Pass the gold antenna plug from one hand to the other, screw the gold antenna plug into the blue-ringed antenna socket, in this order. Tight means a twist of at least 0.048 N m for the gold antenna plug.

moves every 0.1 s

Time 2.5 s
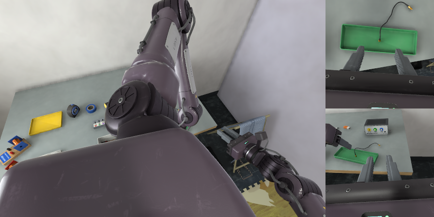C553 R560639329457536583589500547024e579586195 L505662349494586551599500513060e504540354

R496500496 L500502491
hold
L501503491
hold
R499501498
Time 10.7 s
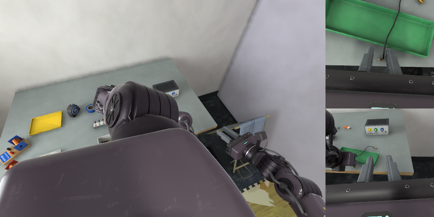C553 R560639329457536583588500547024e580586195 L510684347483584551595500531024e450596329

L501495495
L502489491
L503484488
L503483487
L503485488e494508481
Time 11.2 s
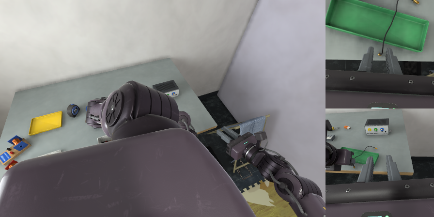C553 R560639329456536582588500547024e580586195 L512677344483584551595500531024e445602317

L502488491e497503489
L501494495e500498501
Le502494510
hold
L500500498
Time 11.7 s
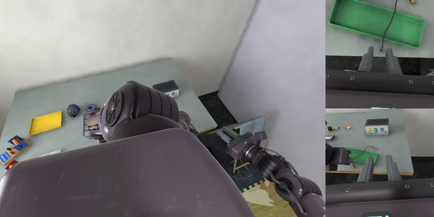C553 R560639329457536582588500547024e579586195 L512674342483584551595500531024e444606311

L499499500501501500500
L497495509505504501500
L495491519508508501500
L494489523509511501500
L493488524510511502500
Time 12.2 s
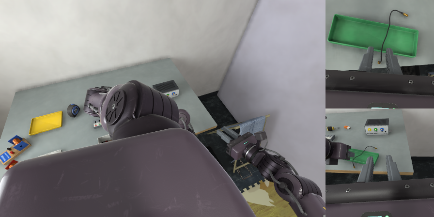C553 R560639329457536583588500547024e580586195 L510671350489578562598498520024e446591330

L493486524510510502500
L494485524510511502500
L496482523509510502500
L498475523506506501500e581429536
L494469525504504505500e589426523
